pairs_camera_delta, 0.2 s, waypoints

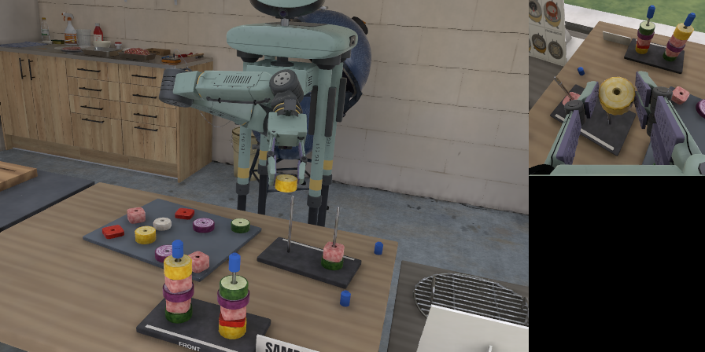R 46 -5 968, -3 82 -57, -100 -5 -2, 45. Base. Camera 526, 5 -93 -35

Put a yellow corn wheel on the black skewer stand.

position x=+15 y=+3 z=+0 rotation rx=+0.3 ry=-0.7 rz=-0.5 grip=-5 | base forward=+0 left=+0 turn_left=+0.0
